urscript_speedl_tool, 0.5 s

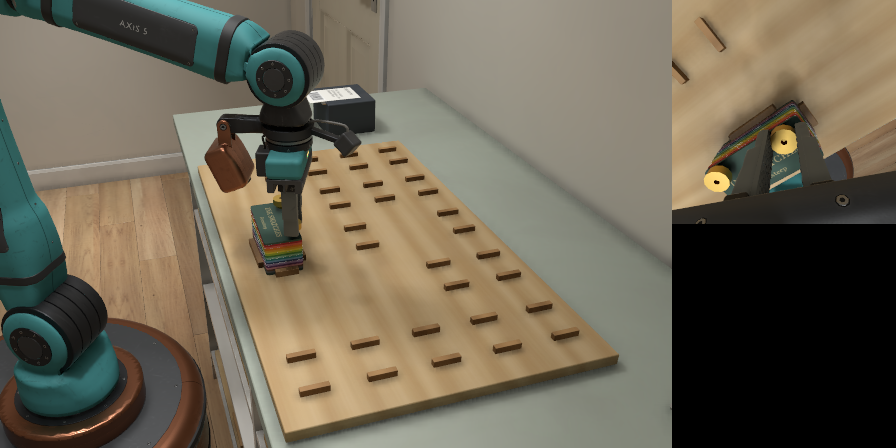R -64 476 856, 1 100 0, -9 0 -100, 23. Camera 565, 0 49 87, 100 0 0

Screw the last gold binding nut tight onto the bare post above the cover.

speedl(in_tool([0.000, 0.000, 0.000, 0.01, -0.01, -0.45]), a=5)
rq_move(167)
